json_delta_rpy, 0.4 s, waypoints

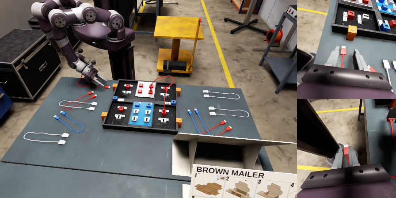R 184 9 43, -48 55 -68, 75 66 1, 17. L 261 220 42, -32 70 -64, 90 43 3, 44. Base. Camera 874 1050 837, -58 -43 -69, -59 81 0

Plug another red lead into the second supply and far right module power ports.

{"right": {"position": {"x": -4.7, "y": -6.9, "z": 0.0}, "rotation": {"roll": -0.5, "pitch": -0.2, "yaw": -0.2}, "grip": 0.00}, "left": {"position": {"x": -7.2, "y": -5.2, "z": -3.4}, "rotation": {"roll": -0.6, "pitch": 0.9, "yaw": 0.1}}, "base": {"forward": 0.0, "left": -0.1, "turn_left": 0.0}}
